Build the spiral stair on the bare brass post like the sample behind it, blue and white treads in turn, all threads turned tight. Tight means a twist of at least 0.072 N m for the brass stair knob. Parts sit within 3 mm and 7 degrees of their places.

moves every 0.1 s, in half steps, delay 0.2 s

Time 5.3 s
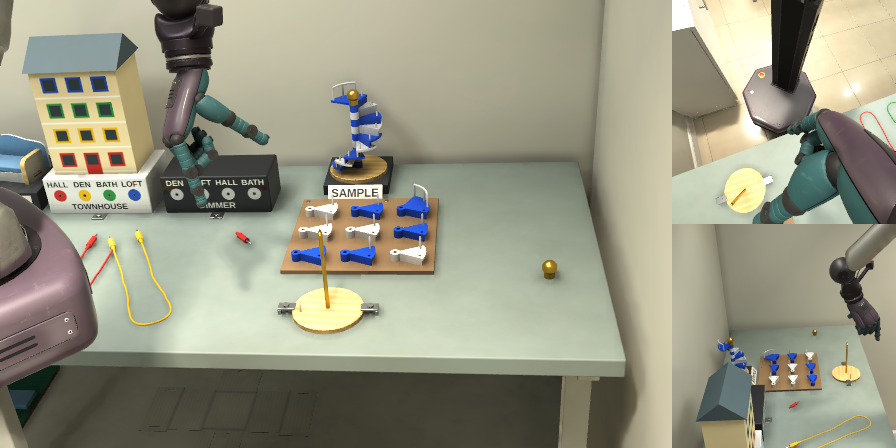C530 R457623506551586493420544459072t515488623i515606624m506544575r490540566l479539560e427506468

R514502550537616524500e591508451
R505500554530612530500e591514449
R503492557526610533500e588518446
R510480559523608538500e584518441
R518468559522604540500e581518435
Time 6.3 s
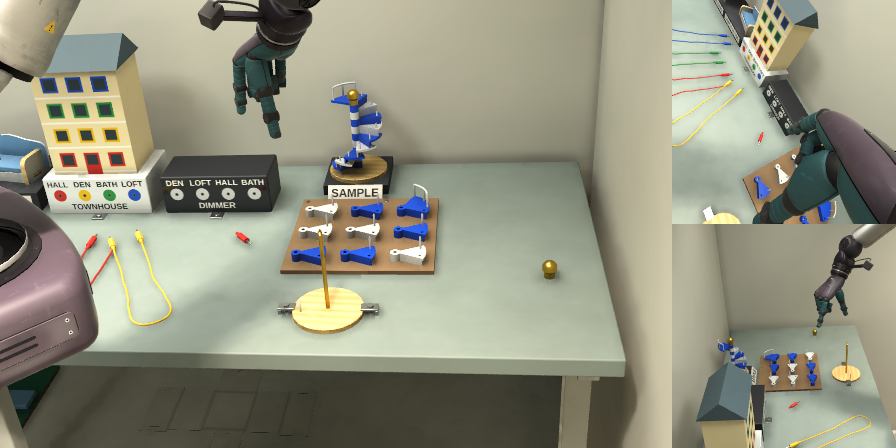C530 R466615532489599497462498592072t515488623i515606624m506544575r490540566l479539560e462511443

R573458530526542514500e560544434
R574454523526538512500e552542436
R572450518525534510500e545538440
R567452513523530509500e536534446
R562456508520526507500e530530452
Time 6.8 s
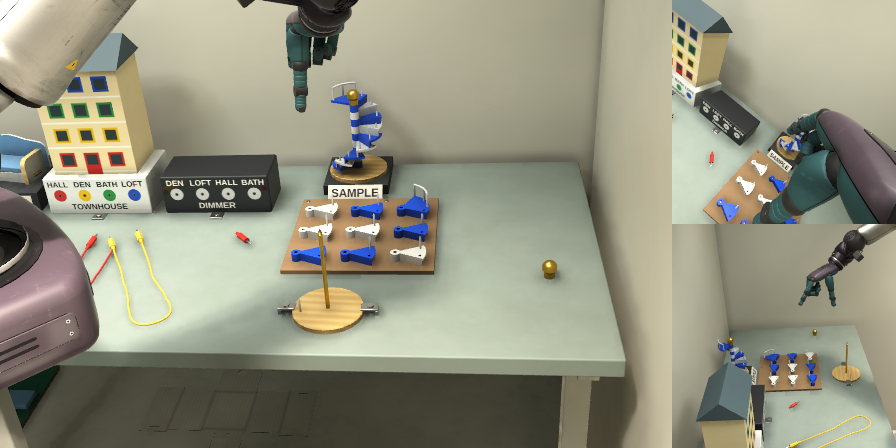C530 R481606540480596520494478597072t515488623i515606624m506544575r490540566l479539560e474520429

R550460502516522506500e523526459
R539466501514518505500
R528476497509512504500
R516486498
R506494499502504500500
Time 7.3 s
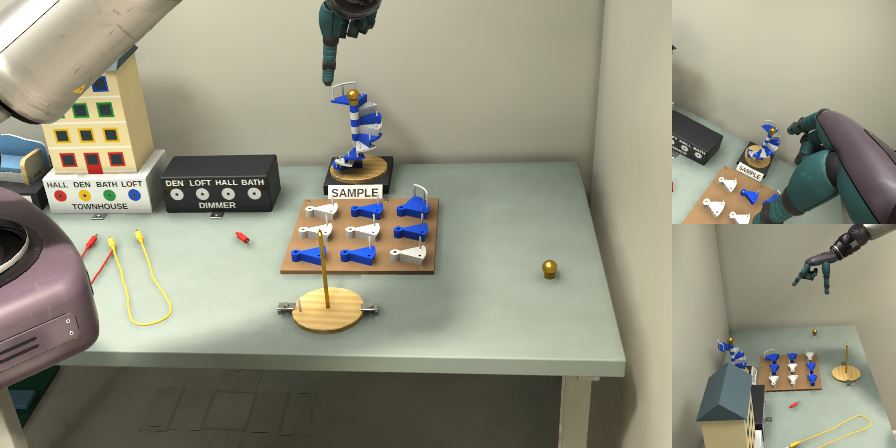C530 R492598542480592535511467594072t515488623i515606624m506544575r490540566l479539560e479524420

R500498500502502500500
R498498499
hold
hold
hold
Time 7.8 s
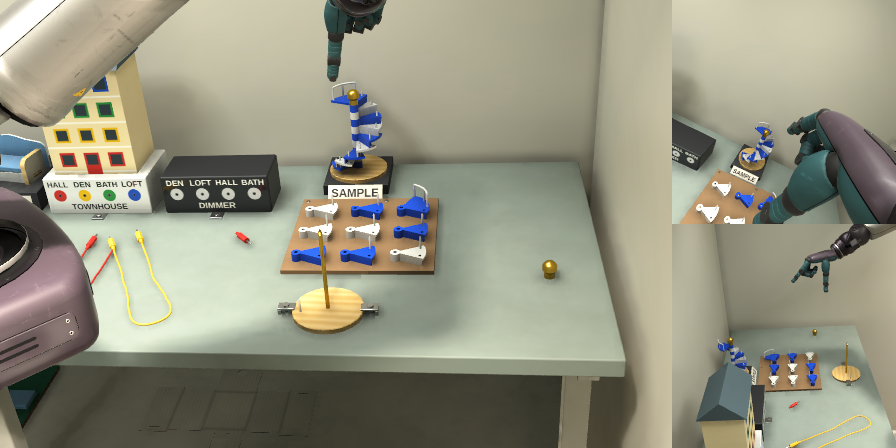C530 R493597542480591536513466593072t515488623i515606624m506544575r490540566l479539560e479525420

hold
R497498497
hold
R497498497
R497498497
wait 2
R498500499
R498506499e500508502
R498516499e500518502
R498526499e500530502
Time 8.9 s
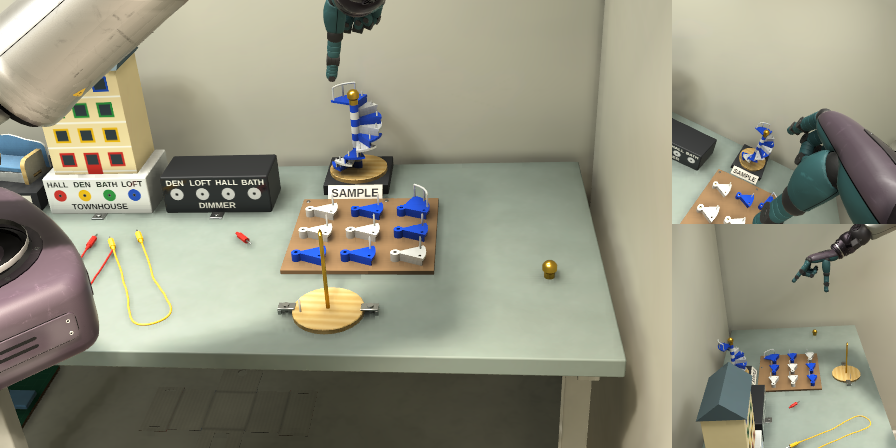C530 R493597542480591536513466593072t515488623i515606624m506544575r490540566l479539560e479525419

R500536498e500540500
R500546498e502550501
R499556496e504558501
R498564499e506562501
R498560499e504560501
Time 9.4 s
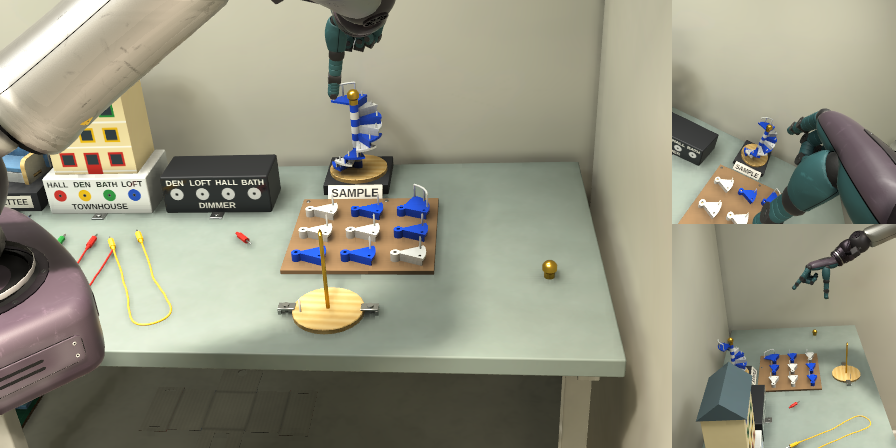C530 R493606542480591536513466593072t515488623i515606624m506544575r490540566l479539560e479534419

R498554499e502556501
R500548498e500552502
R499548496e500552502
R500548498e499550502
R500550498e500552502
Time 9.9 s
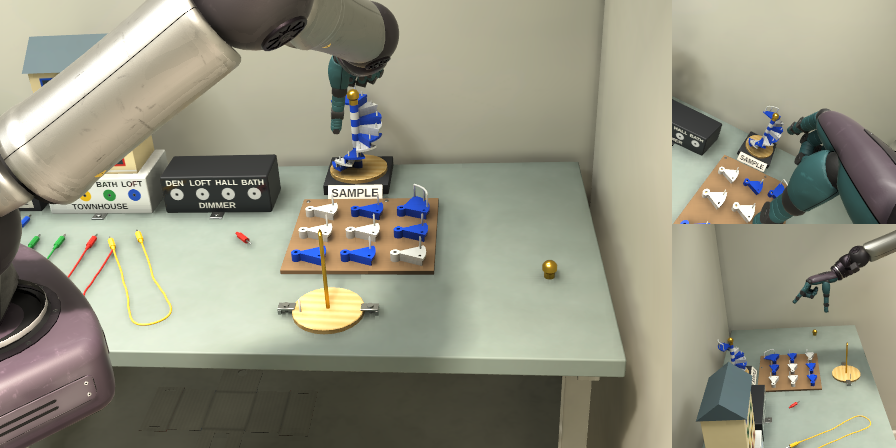C530 R493618542480591536513466593072t515488623i515606624m506544575r490540566l479539560e480546419

R498548499e500550502
R498548499e500550502
R498548499e500552502
R500548498e500552502
R500546498e500550502
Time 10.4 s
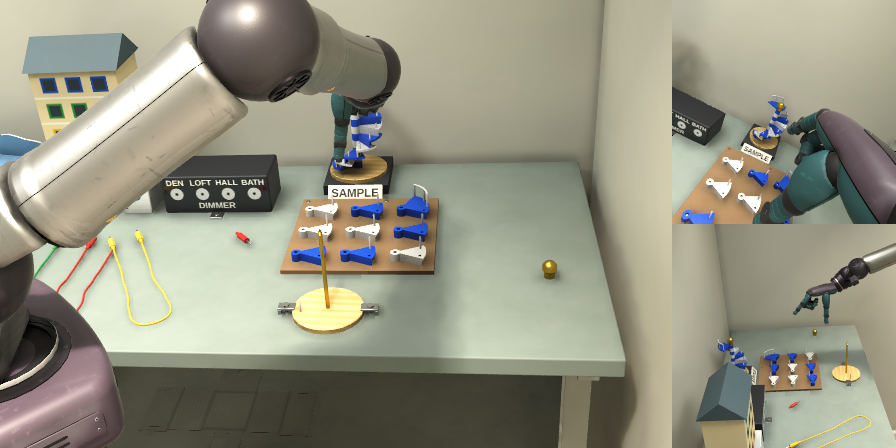C530 R493629542480591536513466593072t515488623i515606624m506544575r490540566l479539560e480557419

R500546498e500548502
R498548499e500550502
R498550499e500552502
R498550499e500554502
R500550498e500554502
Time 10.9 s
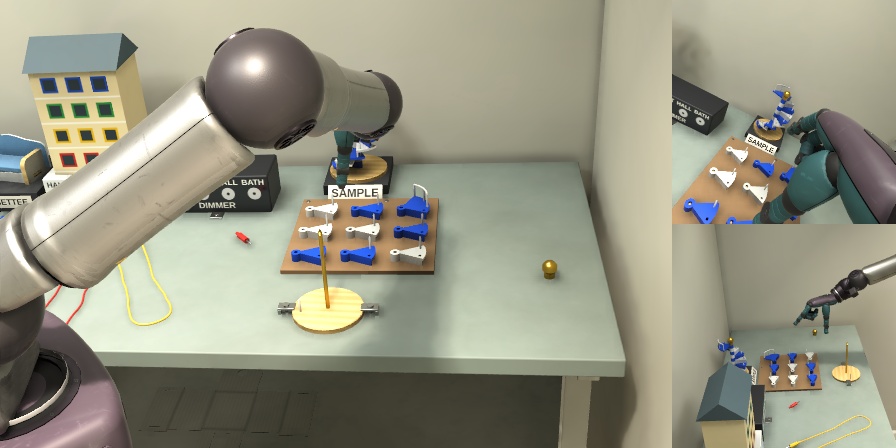C530 R493640542480591536513466593072t515488623i515606624m506544575r490540566l479539560e480567420

R500550498e500554502
R500550498e500552502
R498548499e500550502
R498548499e500550502
R498546499e500550500
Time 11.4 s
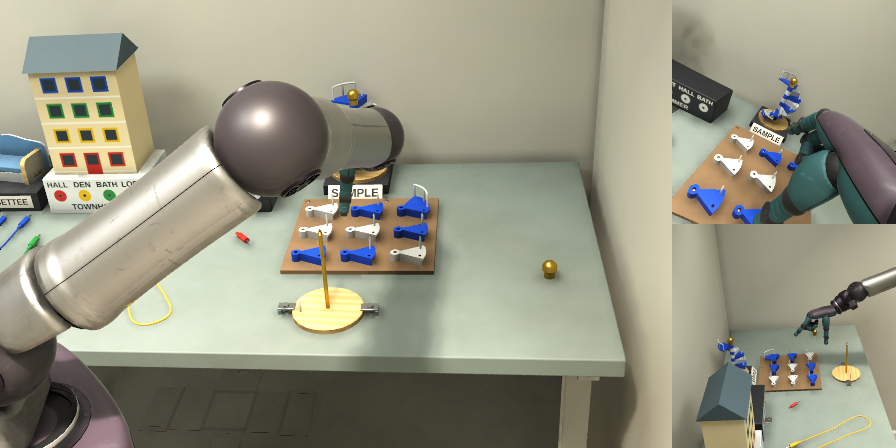C530 R493651542480591536513466593072t515488623i515606624m506544575r490540566l479539560e480579420

R500542498e498548500
R500532498e494540501
R500522498e496528501
hold
hold
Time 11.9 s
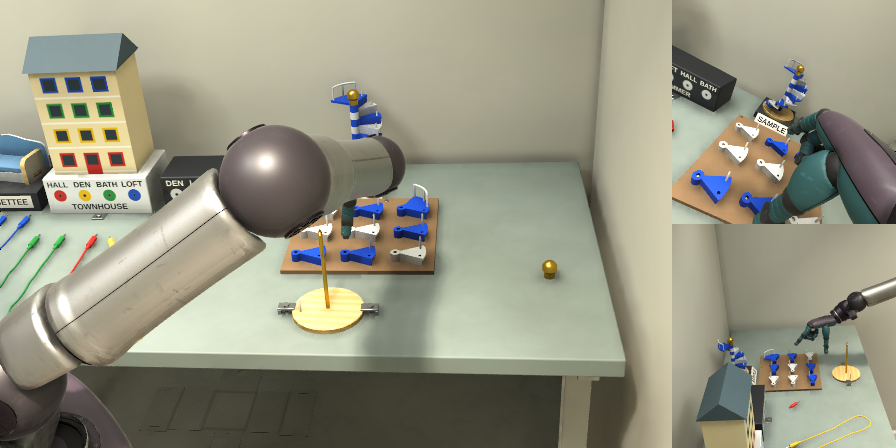C530 R493660542480591536513466593072t515488623i515606624m506544575r490540566l479539560e479588419

hold
R500512498490500500500t500505501i500495501
R498526500480500503500t500512501i500489501
R499538502468498504500t500513501i500486501
R501544504464498505500t500513500i500486500
R500540502466500504500t500512500i500487500
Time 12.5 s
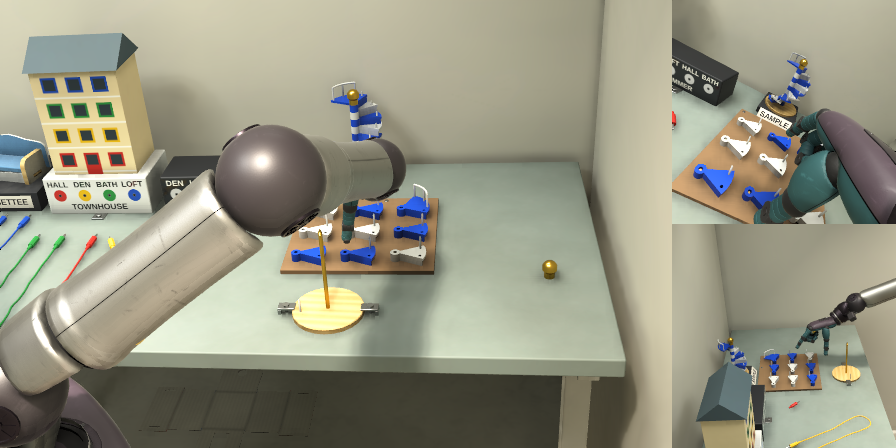C530 R493663541479593530513472595059t515496624i515597625m506544575r490540566l479539560e476585426

R500532502474500502500t500513500i500487500
R500518500484500502500t500513500i500487500
R500506498492500500500t500511500i500488500
Rt500509500i500489500
Rt500509500i500494500
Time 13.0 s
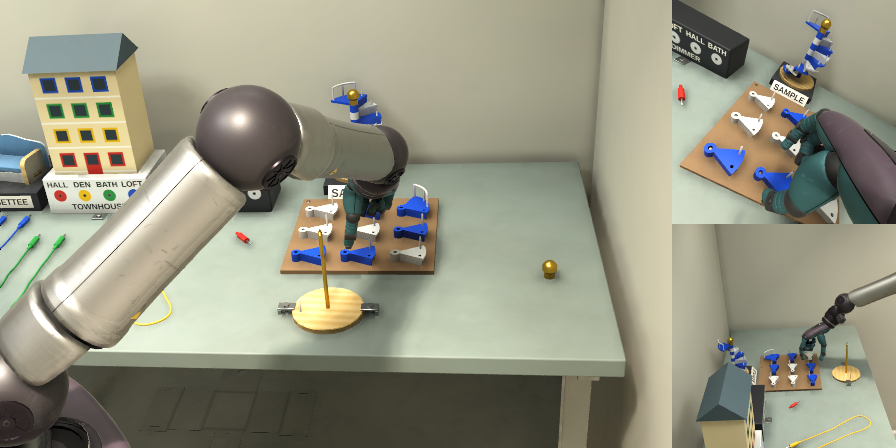C530 R493671541477597510513493599029t515516624i516576625m506544575r490540566l479539560e472583437

R500500498t500509500i500496500
Rt500502499i500496499
Rt501515496i502481495m500500497r500500498l500500498
Rt500505499i500495499m500500499r500500499l500499500
R501500498t502520494i502485494m500500498r500500498l500500498
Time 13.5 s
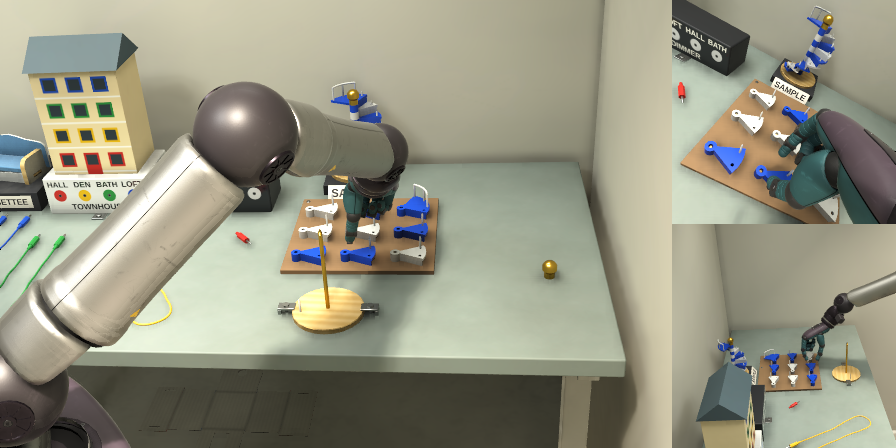C530 R493671541477597509513493599013t515527624i516565625m506544574r490540566l479539560e472583437

Rt500498501i499503502m500500501r500500501l500500501
Rt499492502i498509503
Rm500500502
Rt499494502
hold
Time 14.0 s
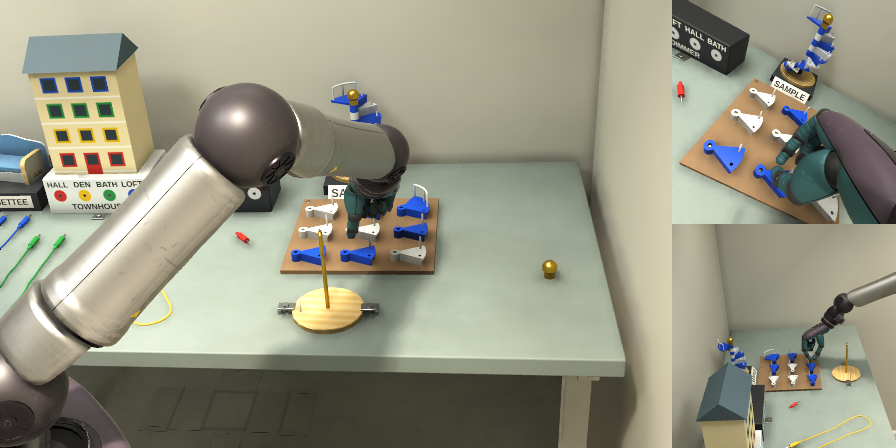C530 R493671541477597509513493599005t515532623i516561625m506544574r490540566l479539559e472583437

R498508500i500501500
R494524501
R494538501
R492544502502502500500
R496542501t500504499i500498499
